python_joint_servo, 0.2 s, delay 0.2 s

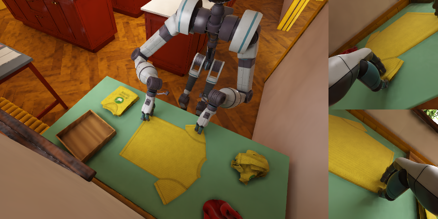R joints 45 42 -40 122 20 -82 50, 634 -169 21, 2 1 -100, 100 0 2, 26, tips 22 34 153, 30 80 155, 6 81 154. L joints 21 22 -14 134 7 -90 25, 539 180 22, 1 0 -100, -100 0 -1, 26, tips 21 -33 153, 30 -80 155, 6 -80 154. Torso joints 485. Base. Camera 1123 200 974, -51 -26 -82, -49 87 2
right.servo_j([0.792, 0.732, -0.698, 2.123, 0.344, -1.423, 0.878])
right.gripper.move(0.026)
right.move_thumb(0.022, 0.034, 0.153)
right.move_index(0.030, 0.080, 0.155)
right.move_middle(0.006, 0.081, 0.154)
left.servo_j([0.363, 0.379, -0.244, 2.331, 0.124, -1.574, 0.430])
left.gripper.move(0.026)
left.move_thumb(0.021, -0.033, 0.153)
left.move_index(0.030, -0.080, 0.155)
left.move_middle(0.006, -0.080, 0.154)
torso.move(0.485)
base.move(0.000, 0.000, 0.000)

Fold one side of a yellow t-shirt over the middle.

right.servo_j([0.801, 0.724, -0.700, 2.105, 0.347, -1.420, 0.870])
right.gripper.move(0.012)
right.move_thumb(0.022, 0.041, 0.153)
right.move_index(0.030, 0.071, 0.155)
right.move_middle(0.006, 0.073, 0.155)
left.servo_j([0.373, 0.377, -0.246, 2.316, 0.125, -1.570, 0.427])
left.gripper.move(0.012)
left.move_thumb(0.021, -0.040, 0.153)
left.move_index(0.030, -0.070, 0.155)
left.move_middle(0.006, -0.072, 0.154)
